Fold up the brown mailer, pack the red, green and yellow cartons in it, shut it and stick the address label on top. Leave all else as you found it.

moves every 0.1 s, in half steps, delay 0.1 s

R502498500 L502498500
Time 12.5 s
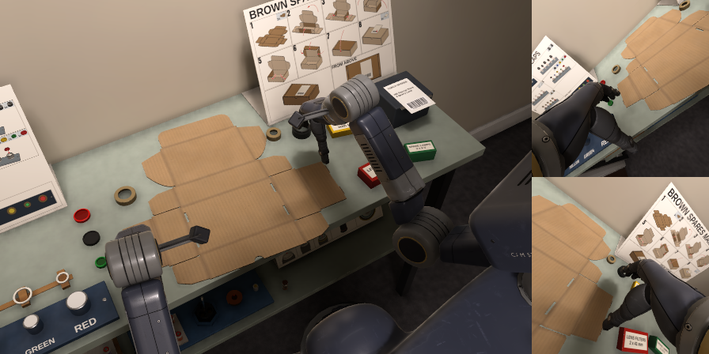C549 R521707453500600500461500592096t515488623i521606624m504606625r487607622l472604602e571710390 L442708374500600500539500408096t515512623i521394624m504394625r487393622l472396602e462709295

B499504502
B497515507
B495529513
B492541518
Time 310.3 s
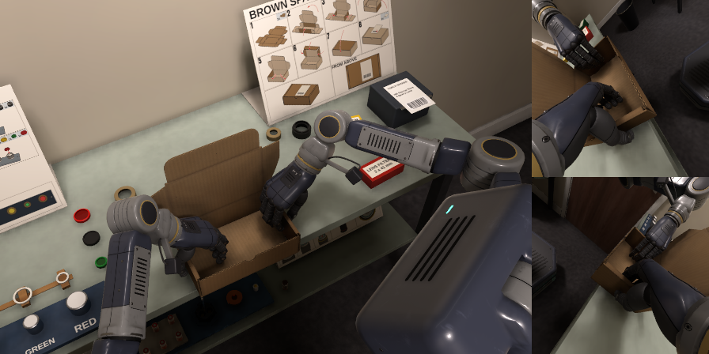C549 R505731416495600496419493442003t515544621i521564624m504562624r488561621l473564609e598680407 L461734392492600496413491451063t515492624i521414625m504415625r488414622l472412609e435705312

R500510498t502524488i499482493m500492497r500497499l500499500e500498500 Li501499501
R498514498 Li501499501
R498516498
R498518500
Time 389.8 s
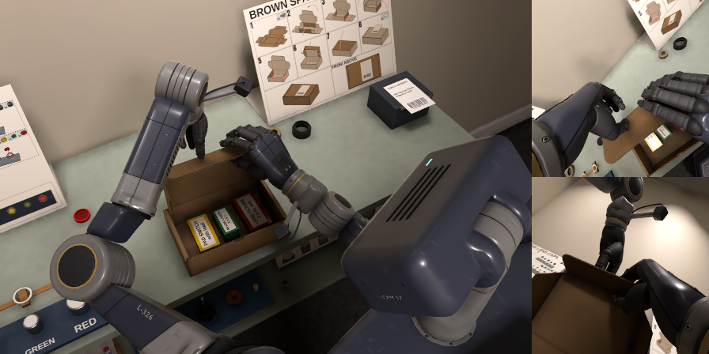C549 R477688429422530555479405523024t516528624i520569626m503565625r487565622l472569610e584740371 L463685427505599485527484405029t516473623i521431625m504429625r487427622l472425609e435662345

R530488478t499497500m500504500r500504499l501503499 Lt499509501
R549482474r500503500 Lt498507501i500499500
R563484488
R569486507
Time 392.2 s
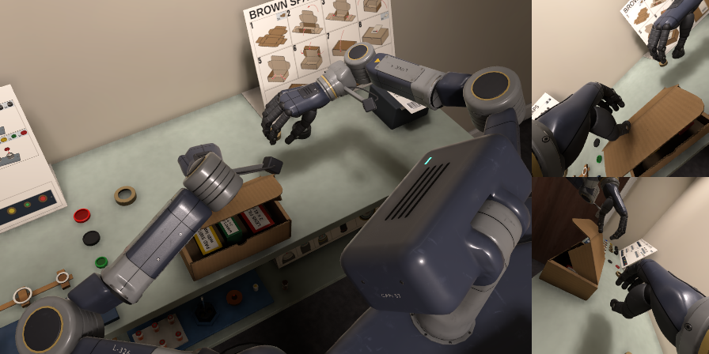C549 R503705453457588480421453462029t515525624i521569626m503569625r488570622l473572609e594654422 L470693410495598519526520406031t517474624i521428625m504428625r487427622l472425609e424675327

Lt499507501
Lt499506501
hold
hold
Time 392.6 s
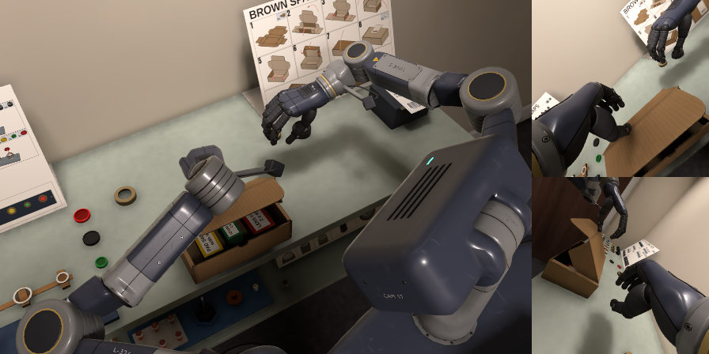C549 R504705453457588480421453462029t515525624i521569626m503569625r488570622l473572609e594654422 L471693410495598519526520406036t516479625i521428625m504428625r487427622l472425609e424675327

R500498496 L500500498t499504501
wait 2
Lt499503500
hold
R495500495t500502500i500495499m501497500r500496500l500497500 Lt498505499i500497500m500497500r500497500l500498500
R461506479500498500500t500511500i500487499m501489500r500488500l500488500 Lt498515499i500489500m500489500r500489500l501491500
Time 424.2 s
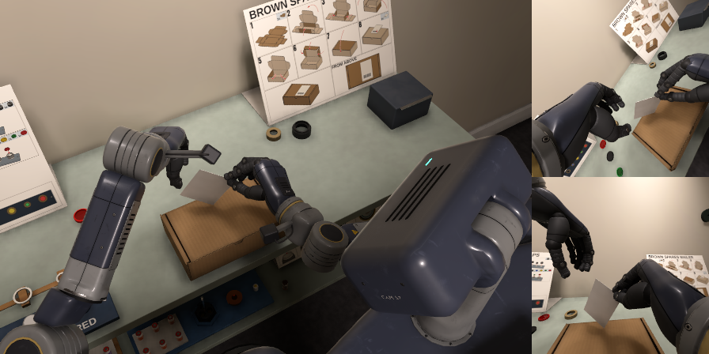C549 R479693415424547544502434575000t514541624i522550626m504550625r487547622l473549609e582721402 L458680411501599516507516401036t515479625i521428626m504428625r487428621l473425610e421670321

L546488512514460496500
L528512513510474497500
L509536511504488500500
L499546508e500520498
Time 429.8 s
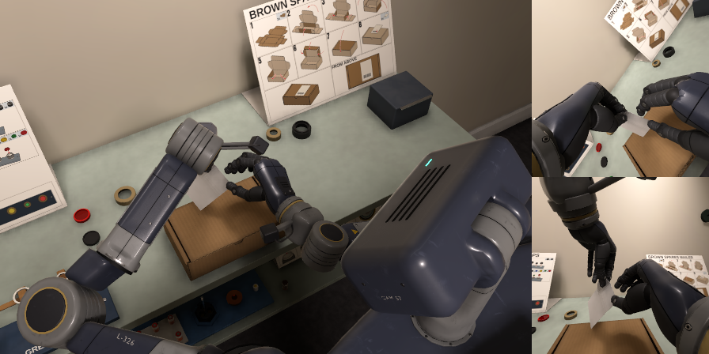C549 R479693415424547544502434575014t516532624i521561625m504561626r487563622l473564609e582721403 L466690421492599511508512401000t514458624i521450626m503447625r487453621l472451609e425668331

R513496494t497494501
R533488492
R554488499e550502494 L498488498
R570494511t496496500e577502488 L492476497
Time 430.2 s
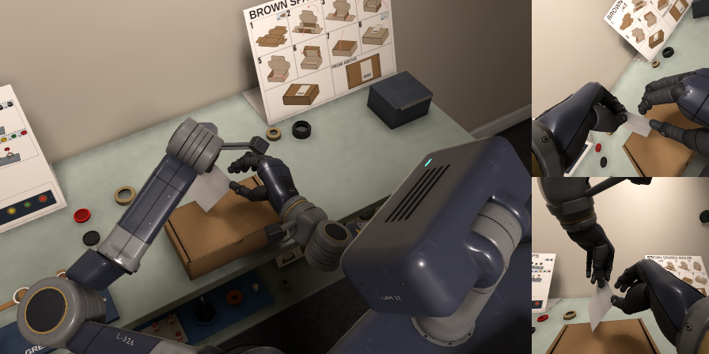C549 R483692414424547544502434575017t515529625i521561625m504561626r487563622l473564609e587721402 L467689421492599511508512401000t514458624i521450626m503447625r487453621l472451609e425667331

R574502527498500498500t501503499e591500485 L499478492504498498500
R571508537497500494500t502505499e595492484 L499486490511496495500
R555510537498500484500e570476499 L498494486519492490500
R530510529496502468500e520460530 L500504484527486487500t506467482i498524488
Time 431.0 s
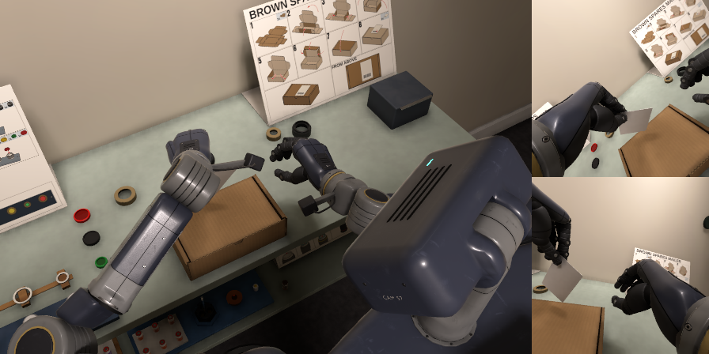C549 R501696425444571543483440578014t515532624i521561625m504561626r487563622l473564609e601710409 L466687417502593536523535409000t514458624i521449626m503447625r487453621l472451609e422678320

R489506507495478458500 L503512479532484484500
R491508509493470463500 L506512481532484484500
R493508509494464467500 L506514481530484484500
R493508511492462469500 L504514481530484484500
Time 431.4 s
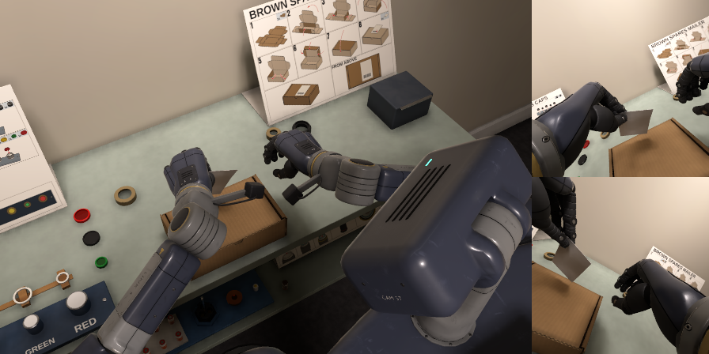C549 R499698427465588532453454575014t515532624i521561625m504561626r487563622l473564609e597698417 L466690414507581559539552424000t514458624i521449626m503447625r487453621l472451609e424696311

R491508511492458471500e520456512 L502512484532484484500
R491508509491454473500 L502512484532484484500
R493508509489452475500 L504514481532484486500
R493510509489450477500 L504514481532484486500e592588450
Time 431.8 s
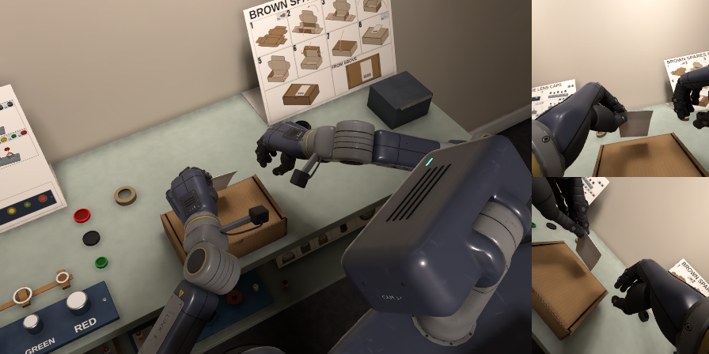C549 R497701430481597516419475554014t515532624i521561625m504561626r487563622l473564609e601687420 L467692410508561579556563446000t514458624i521449626m503447625r487453621l472451609e441723300

R491510509489448477500 L504510485525488489500e578560462
R491508509489448477500 L503504494511494495500
R491508507489448477500
R489510507489448477500
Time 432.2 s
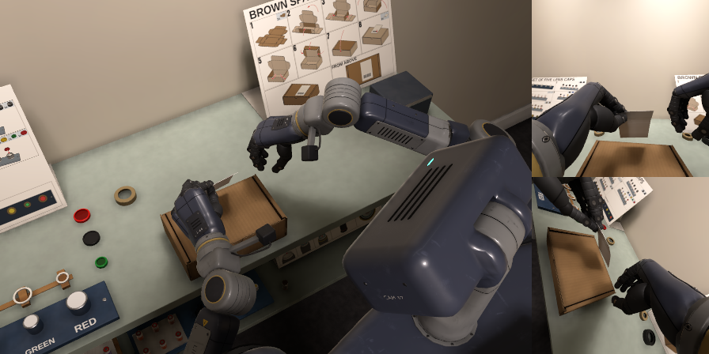C549 R496703432495600502402495520014t515532624i521561625m504561626r487563622l473564609e595682422 L468694409505548588564566460000t515458624i521449626m503447625r487453621l472451609e452731295

R489510507489448477500
R491510507489448477500
R493506505492460483500
R498502500497482492500
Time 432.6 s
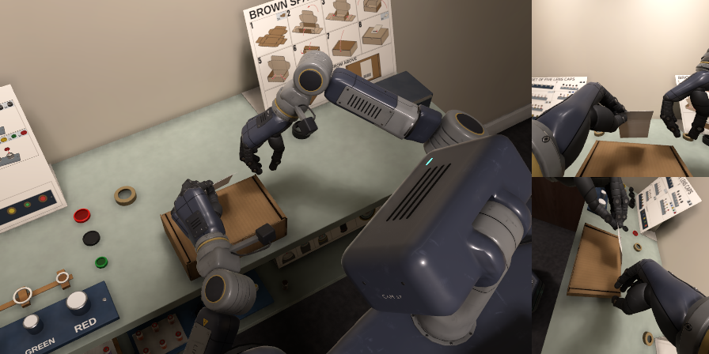C549 R494706433513599495403512480014t515532624i521561625m504561626r487563622l473564609e581678424 L468694409505548588564566460000t515458624i521449626m503447625r487453621l472451609e452731295

hold
hold
R502500498500500500500
R500500498
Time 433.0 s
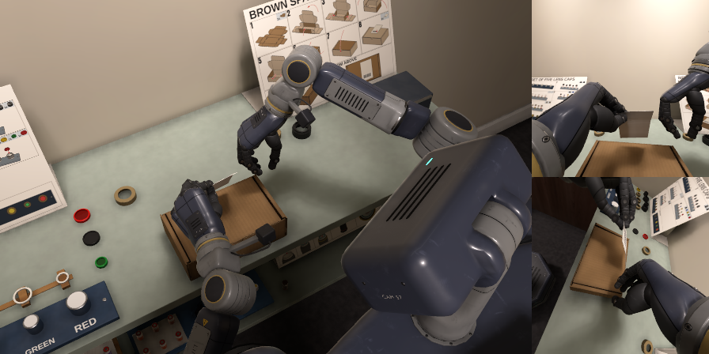C549 R494706433515599495404513476014t515532624i521561625m504561626r487563622l473564609e580677424 L468694409505548588564566460000t515458624i521449626m503447625r487453621l472451609e452731295

Lt505468482i498525487m502512493
hold
L500500498
L498512500499504504500
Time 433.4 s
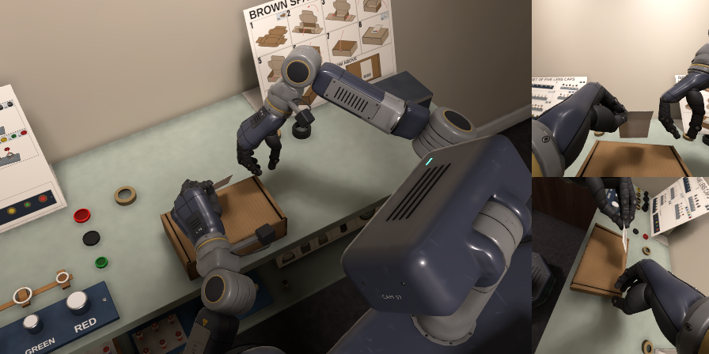C549 R494706433515599494404513476014t515532624i521561625m504561626r487563622l473564609e580677424 L468694409505548588564566460000t514458624i521449626m502447625r487453621l472451609e452731295

L499524504497506506500
L499530504497506504500
L500530500497506504500
L505526489
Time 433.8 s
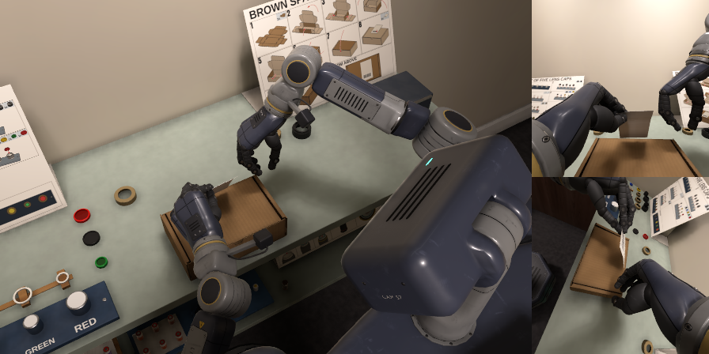C549 R494706433515599494404513476014t515532624i521561625m504561626r487563622l473564609e580677424 L467698410507550586561567457000t514458624i521450626m502447625r487453621l472451609e452730291

L510524483
L512522480e518506469
L511522478e514504470
L512524480e514504470
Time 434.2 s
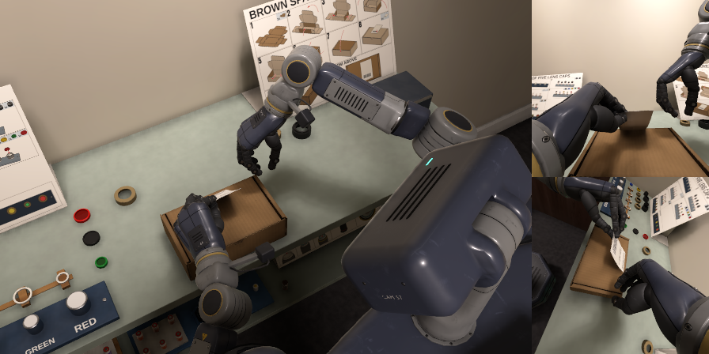C549 R494706433515599494404513476014t515532624i521561625m504561626r487563622l473564609e580677424 L468704407507551586559567455000t514458624i521450626m502447625r487453621l472451609e456732285

L510526483
L508526485
L508528487
L507530489
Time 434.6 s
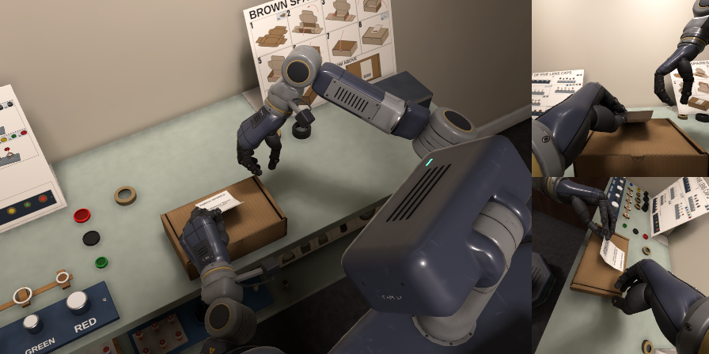C549 R494706433515599494404513476014t515532624i521561625m504561626r487563622l473564609e580677424 L470710403507551586559567455000t514458624i521450626m502447625r487453621l472451609e459732278

L505530489e498492482
L503518494e491492491
hold
hold
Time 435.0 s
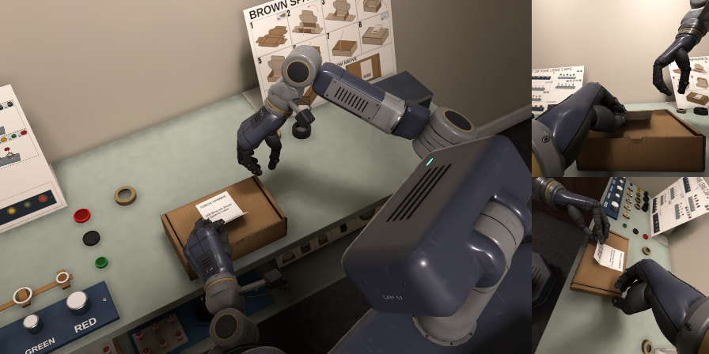C549 R494706433515599494404513476014t515532624i521561625m504561626r487563622l473564609e580677424 L471716402507551586559567455000t514458624i521450626m502448625r487453621l472451609e459731274

Lt505468483
R498500496t500501500m500499500r500499500l500499500
R474510485i500499500
R448522470502500500500e459500497
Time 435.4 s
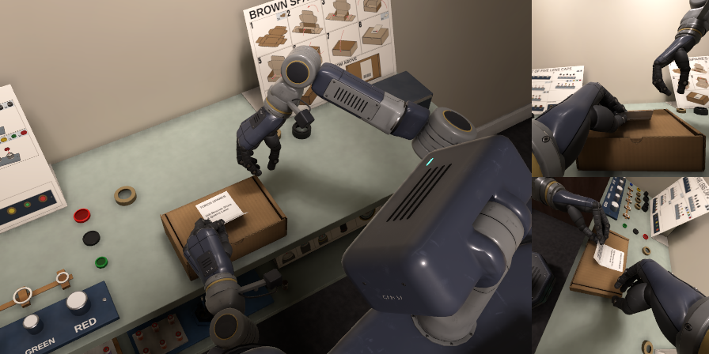C549 R492707432515599494404513476013t515533624i521561625m504561626r487562622l473563609e578678423 L471716402507551586559567455000t514458624i521450626m502448625r487453621l472451609e459731274

R435526464r500499500e449500494
R435526464e447500493
R439526465500498500500
R446526469 Li497526486
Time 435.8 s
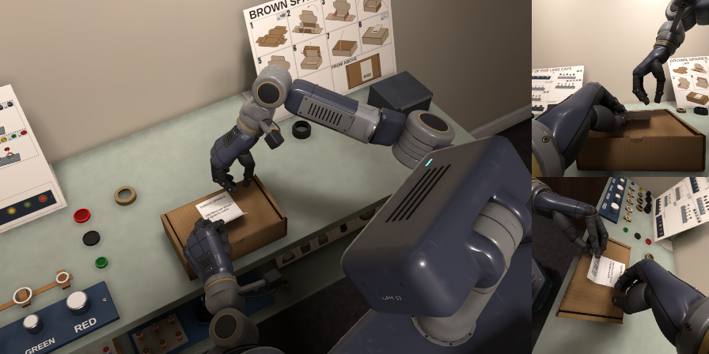C549 R477713424516599495404514475012t515533624i521560625m504560626r487561622l473563609e567678422 L471716402507551586559567455000t514458624i521450626m502448625r487453621l472451609e459731275

R465524478
R487522490
R498520498
R502518498
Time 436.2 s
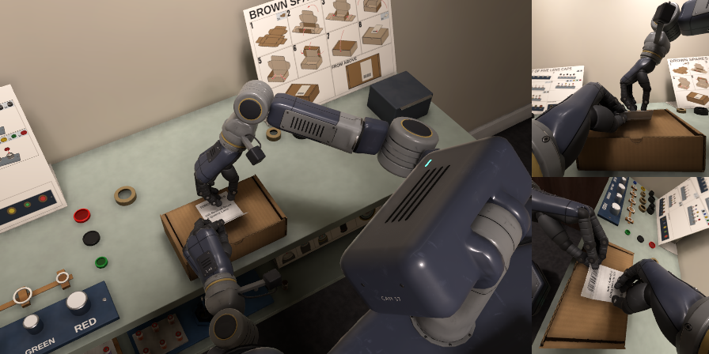C549 R472718422516599495404514475012t515533624i521560625m504560625r487561622l473563609e562680420 L471716402507551586559567455000t514458624i521450626m502447625r487453621l472451609e459731275

R502512498
Ri500501500m499503501
hold
Rm499504502
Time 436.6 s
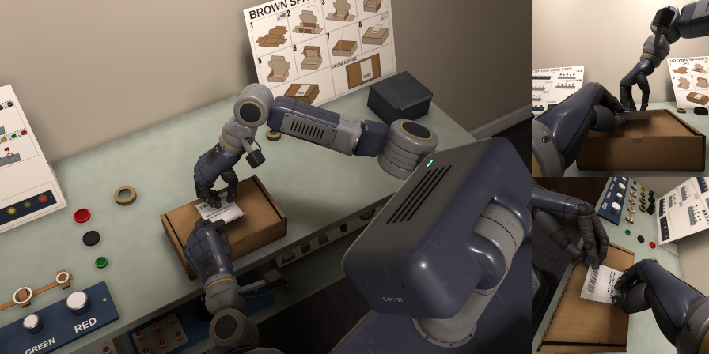C549 R472719421515599495404513475010t515533624i521559625m504558624r487560622l473563609e562681420 L471716401507551586559567455000t514458624i521450626m502447625r487453621l472451609e459731275

Ri500502501m500505502r500501500 Lt503475489i497520490m502510495
Ri500503501m500505503 Lt501491497i499507497m501503498
Rm500506503 Lt500501500i500499500m500499500r500499500l500499500
Lt500502499i500498500m500498500r500497500l500497500
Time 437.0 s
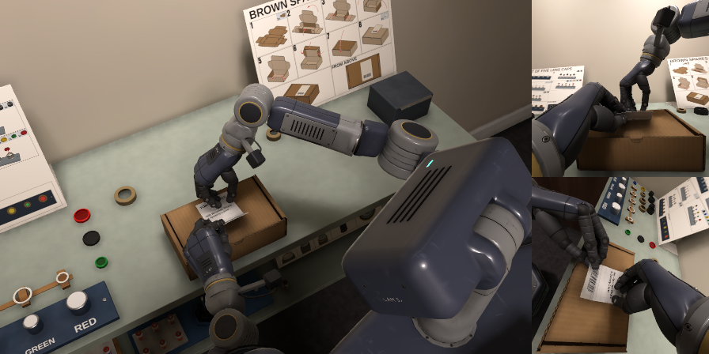C549 R472719421515599495404513475011t515533624i521559625m504558624r487561622l473563609e562681420 L471716401507551586559567455000t514459624i522449626m503447625r487453621l472451609e459731275

Ri500503501m500507503 Lt500503500i500497500m499497500r500496500l500496500
Ri501504501 Lt500504500i500496500m499496500r500495500l499495500
Rm500508503 Lt500512500i500484501m500489500r500485500l499488500
R504508500m500508504 Lt501517500i500484500m501488500l499487501
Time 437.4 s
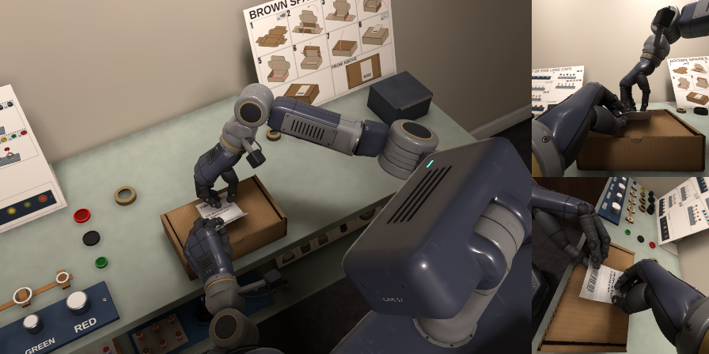C549 R472719422515599495404513475011t515533624i521560625m504559624r487561622l473563609e562681420 L471715401507551586559567455003t514463624i522445626m502443625r487448621l472446609e459731275

Lt501517499i499489499m502491500r501490500l500487501
Rm499508504 Lt501512499r500493500l501491500
Ri500504501 Lt501509500
Rm499509504 L503498496
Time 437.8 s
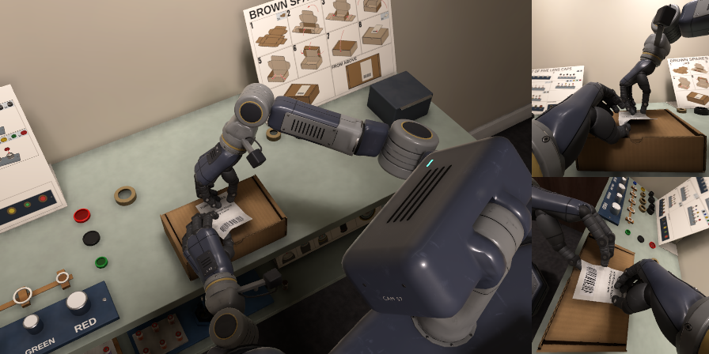C549 R472719421515599495404513475012t515533624i522560625m504559624r487561622l473563609e563681420 L471716402507551586559567455031t515478623i521432625m504432625r487434621l472431609e459731275

Lt500502501
Lt499494501
Ri500502501m500509504 Lt499492501
hold
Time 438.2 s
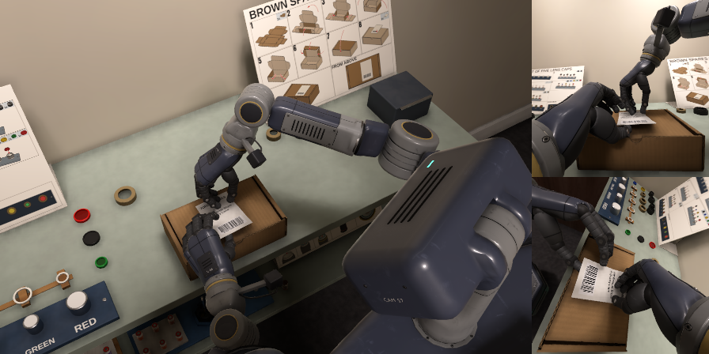C549 R472719421515599495404513475012t515533624i521561625m504560625r487561622l473563609e563681420 L472715401507551586559567455031t515478624i521432625m504432625r487432621l472430609e459731275

Rm500510504
Ri499502501
Rm499510504
Ri499501501
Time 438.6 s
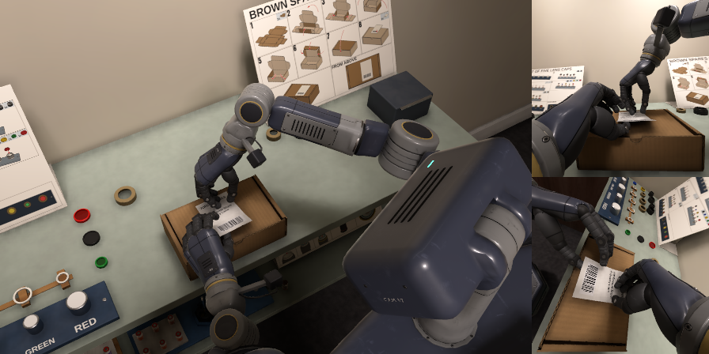C549 R472718421515599495404513475012t515533624i521561626m504560625r487561622l473563609e563681420 L472715401507551586559567455027t515474624i521432625m504432625r487432621l472430609e459731275

L500498500
Ri500501500m500510504 L498498502
L498498502
L498498500
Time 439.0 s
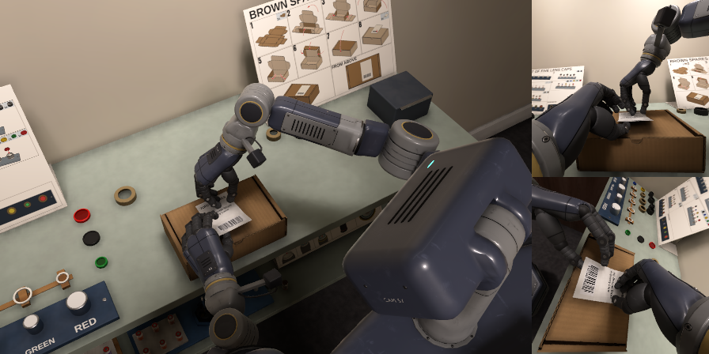C549 R472718421515599495404513475012t515533624i521561626m504560625r487561622l473563609e563681420 L471715402507551586559567455027t515474624i521432625m504432625r487432621l472430609e459731275

L498496500
Rm500511505
Ri501501500 L498498502
L498496502
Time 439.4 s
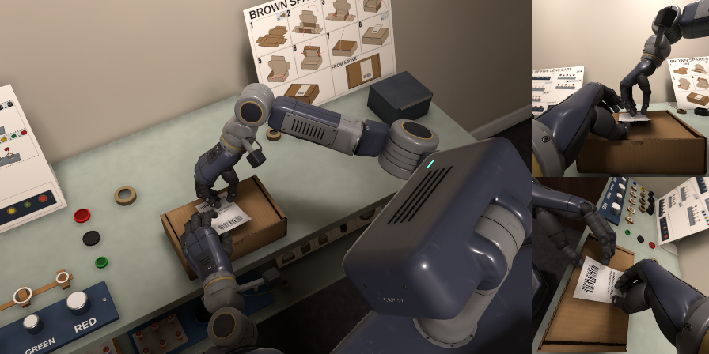C549 R472718422515599496404513475012t515533624i521561626m504560625r487561622l473563609e563681420 L471715402507551586559567455027t515474624i521432625m504432625r487432621l472430609e459731275

hold
Ri500499500m499512505
hold
L500500500
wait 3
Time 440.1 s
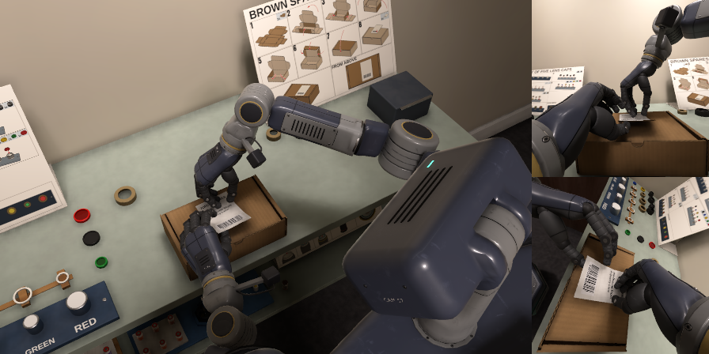C549 R472718421515599496404513475012t515533624i521561626m504560625r487561622l473563609e563681420 L470714402507551586559567455027t515474624i521432625m504432625r487432621l472430609e459731276

hold
Rm499513505 L500500500
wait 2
L504500485
L506500471e483478474
L508498465e468468472
Rm499513504 L502498468e461464475
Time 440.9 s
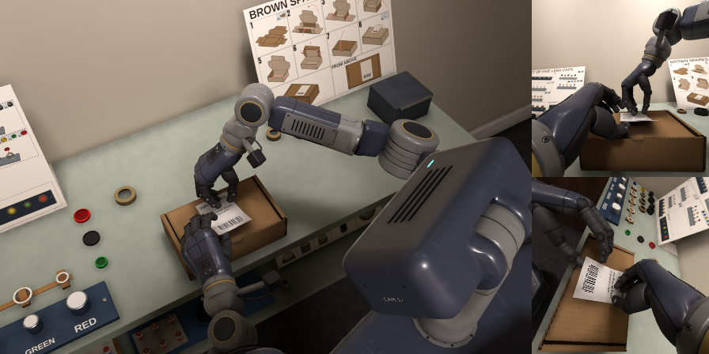C549 R472718421515599496404513475012t515533624i521561626m504560625r487561622l473563609e563681420 L471714399507551586559567455027t515474624i521432625m504432625r487432621l472430609e457729273

L482494470e454454472
Rm499514504 L465492474497504504500
L464492488488512514500
L472494503480520521500
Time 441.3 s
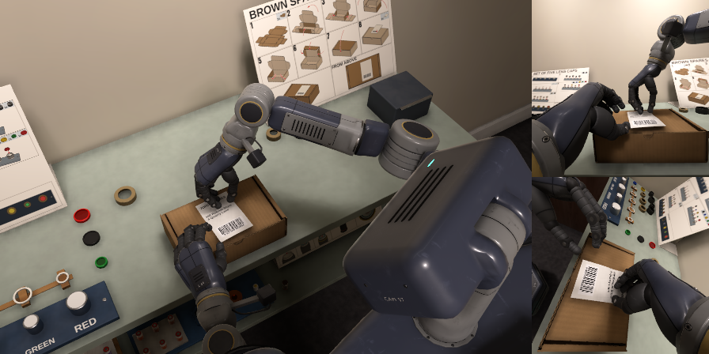C549 R472719421515599496404513475012t515533624i521561626m504561625r487561622l473563609e563681420 L466713392508553584556568452027t515474624i521432625m504432625r487432621l472430609e444715265

Rm500513505 L482494516475524527500
Ri500500499 L486496520474526532500
L491496521472528532500
L489496522472528532500
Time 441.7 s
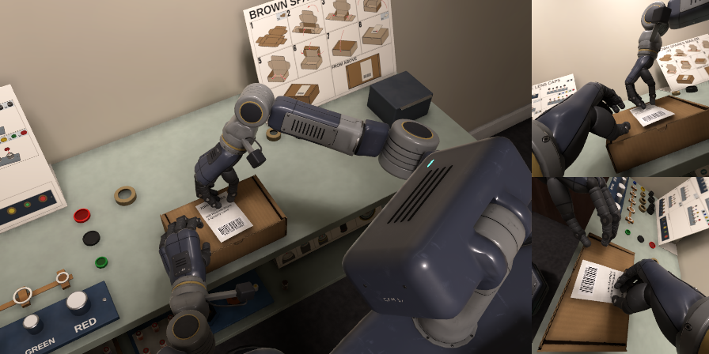C549 R472719422515599496404513475012t515533624i521560625m504560625r487561622l473563609e563681420 L462713395510570571530566431027t515474624i521432625m504432625r487432621l472430609e423687275

L489496524472528532500
L489500522473526530500
Ri500500501m499514506 L492508515481518523500
L495518509490510513500
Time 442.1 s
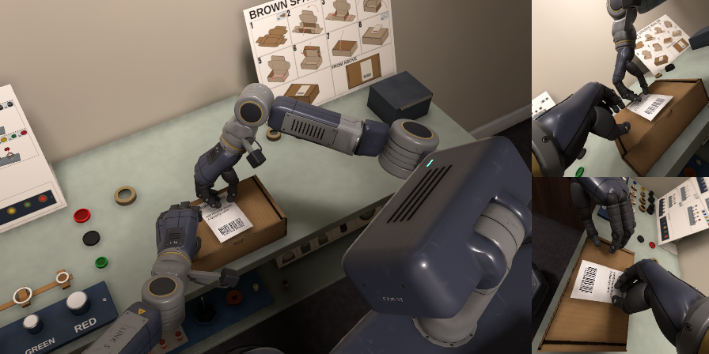C549 R472719422515599496404514475012t515533624i521561625m504560625r487561622l473563609e563681420 L460713399506584555503555416027t515474624i521432625m504432625r487432621l472430609e418661286

L499524504495506507500
L500522500
L500512498
hold
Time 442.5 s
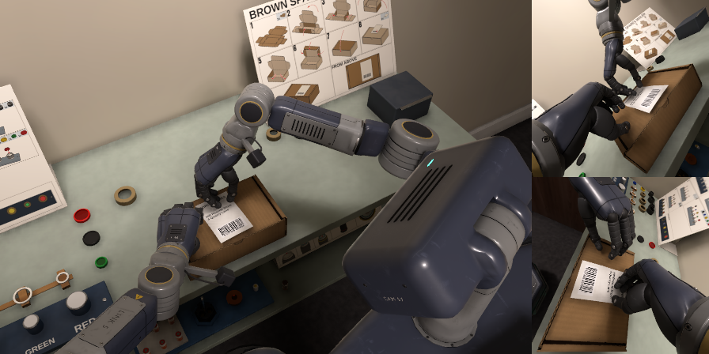C549 R472718422515599496404513475012t515533624i521561626m504560625r487561622l473563609e563681420 L459717400503587550495550413025t515472624i521432625m504432625r487432621l472430609e418657290

L500506502
Lt500504501
R504512498 Lt501505501
R507510489500500498500
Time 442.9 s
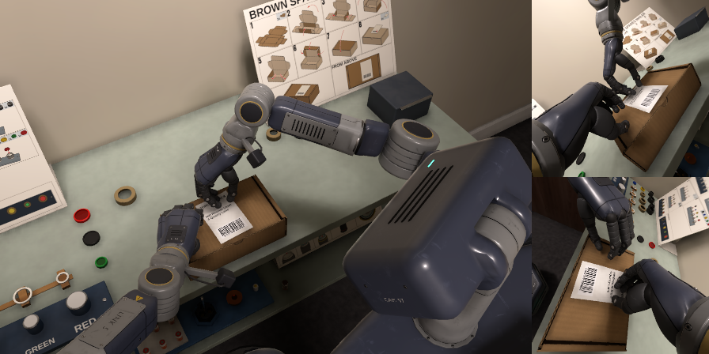C549 R472718422515599496404513475012t515533624i521561626m504561626r487561622l473563609e563681420 L459718400503587550495550413024t515471624i521432625m504432625r487432621l472430609e418657290

R509510477 Lt501506501
R514510468500500498500m500513504 Lt501506501
R520512465502500498500 Lt500507501
R522512463504498498500m501510503
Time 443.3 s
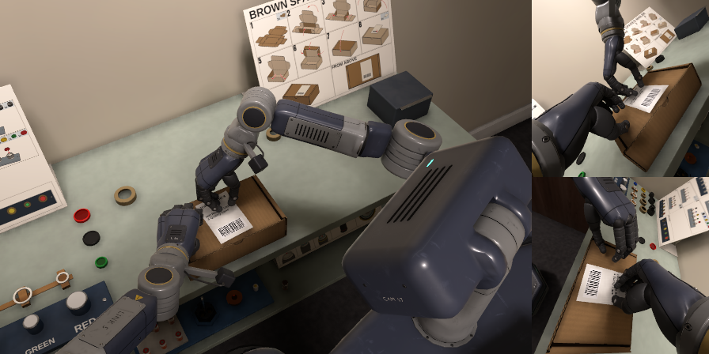C549 R473718417514599497404513476014t515533624i521561626m503564627r487561622l473563609e566682421 L459718400503587550495550413025t515472624i521432625m504432625r487432621l472430609e418657290

R524512463502498498500m501508503e521506503 Lt500508501
R524514463502500498500m501506503e521504503
R524514465504500498500m501505503 Lt500508502
R524514465506498497500m501504502 Lt500508502
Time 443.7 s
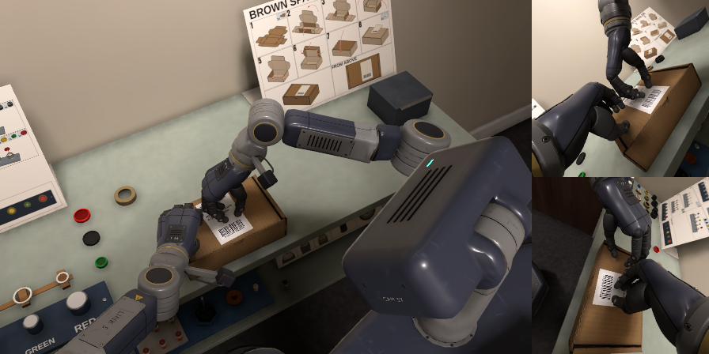C549 R477718410513599501404513477015t515533624i521561626m504566627r487561622l473563609e570682422 L459717400503587550495550413026t515473623i521432625m504432625r487432621l472430609e418657290

R524514465506498499500m501503502 Lt500509502
R524514465504500500500m500503502
R522512467504500498500m500502502
R515510478 Lt500510502
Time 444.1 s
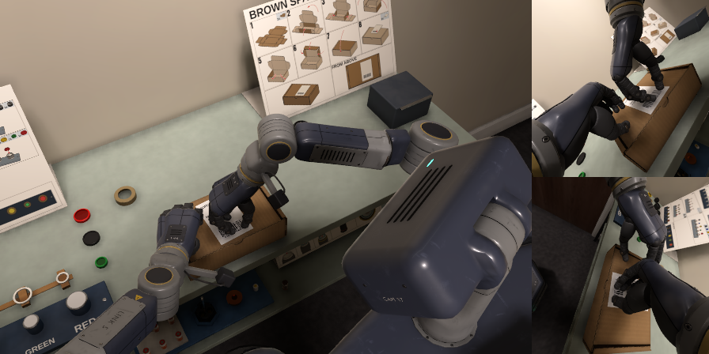C549 R481719403512599506403513477014t515533624i521561626m504563626r487561622l473563609e574683422 L459717400503587550495550413026t515473624i521432625m504432625r487432621l472430609e418657290

Rm500502502
hold
R506510497500500498500
Lt500511501
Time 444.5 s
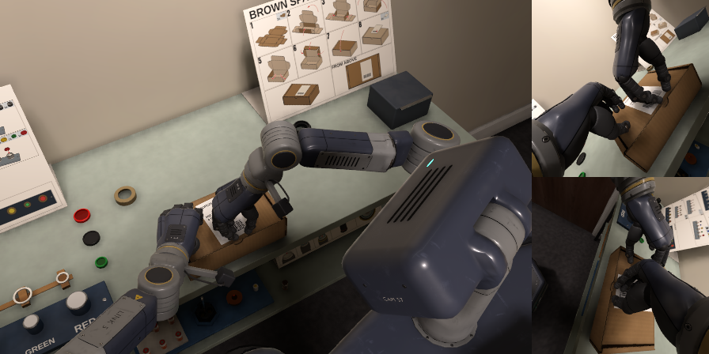C549 R482719401512599507404513477013t515533624i521560626m504562626r487561622l473563609e574683422 L459717400503587550495550413026t515473624i521432625m504432625r487432621l472430609e418657290

Rm500503501
R506508499
Rm500502501 Lt499512501
Ri500500499 Le497526492
R506506499t500497500i500504499m500505501r500503500l500503500 L500506500t499517501i500496500m500495500r500496500l500496500
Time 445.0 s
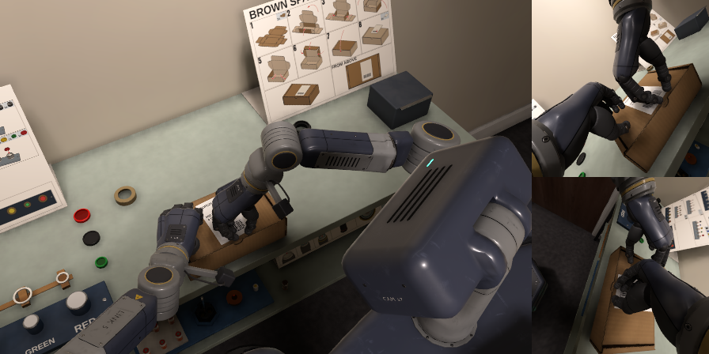C549 R482719401512599507403513477013t515533624i521560625m504562626r487561622l473563609e574684422 L459717400503587550495550413026t515473624i521432625m504432625r487432621l472430609e418658289

R506484499t500489500i499514499m500513500r500510500l500511500e499482504 L498490498t500527500i500488500m500487500r500487500l500488500e499504490
R510456503t500481500i500520500m500521500r500519500l499516500 L498470496t500539498i500480501m500483501r501482501l500483500e502476488
R520440512500502502500t500475500i500524501m500520499r500525500l499521500 L491460491502498498500t500545493i500477500m500480501r501478500l500480498e508464483
R533444518499506504500t500473500i500525501m500520500r500521501l500521498 L484456486503496496500t500532492i500475499m500476501r500474500l500481495
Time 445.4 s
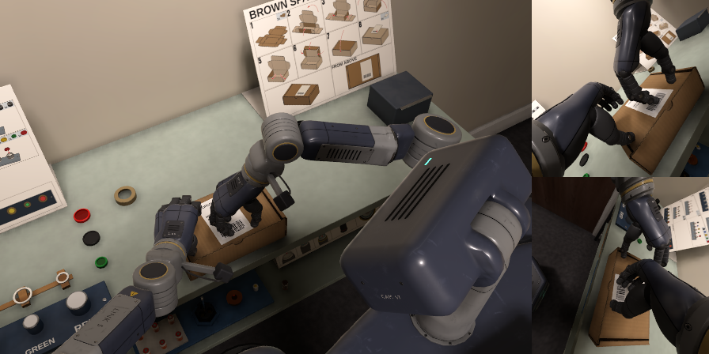C549 R483713402512599507404514477043t515519625i521576625m504578626r487575622l472576610e574680423 L458713400503587550495550413071t516503624i521416626m504418626r488417622l472415609e419656288

R551454534499512506500t500473499i500525499m500524500r500525500l500520495 L473460481505494491500t500507498i500482498m500479499l500487495
R567464550499516510500i500517498m500520499r500518499l500515493 L463466478506494487500t500493503l500491495
R573468555500518512500t500490498m500512499r500513499 L452470474508492485500t499491503r500496500
R573468555500518512500l500506497e583512490 L446474469510490483500
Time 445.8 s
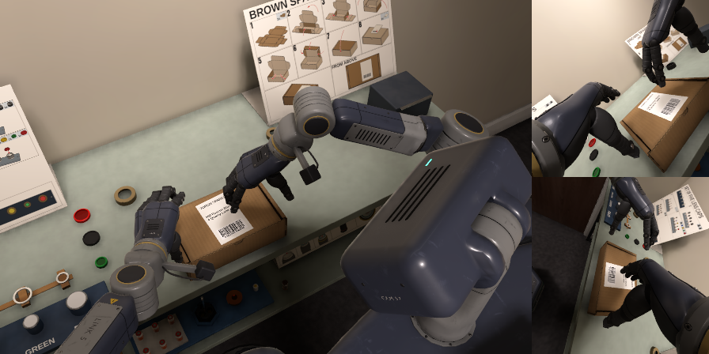C549 R495704411506600506401507487096t515490623i521605624m504604625r487604622l472599605e586679423 L451705396508584553503553415096t515517621i521396625m504394625r487394622l472399604e422651279

R573468555500518512500e585506485 L443474467510490481500t500497501l499497498
R571468554500518512500l499504498 L443474467510490481500
R571470556500516512500 L446476469510490483500
R569472552499516510500 L448476470508490483500
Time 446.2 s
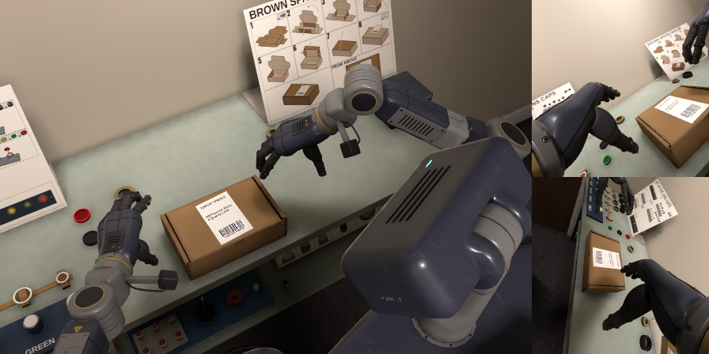C549 R510697423497600505400497501096t515488623i521606624m504606625r487607622l472604602e604681420 L439699389515578560518558420096t515512623i521396625m504394625r487393622l473399604e426654264

R546482532499510506500 L467484480505494489500
R517492510
L500500498
L500500500500500500500
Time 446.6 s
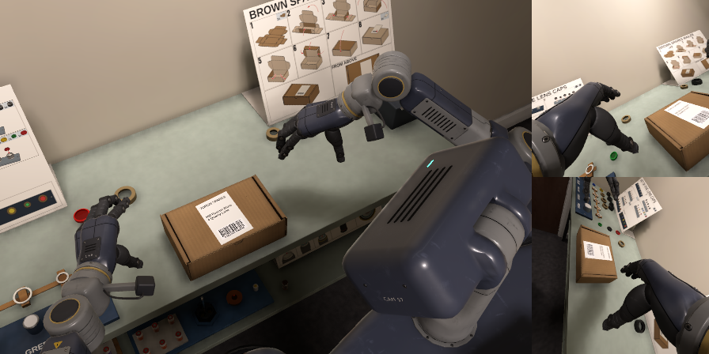C549 R518693429493600505400493507096t515488623i521606624m504606625r487607622l472604602e613684417 L433696386518575563524559423096t515512623i521396625m504394625r487393622l473399604e430655258

hold
L504500498
L504500498
hold
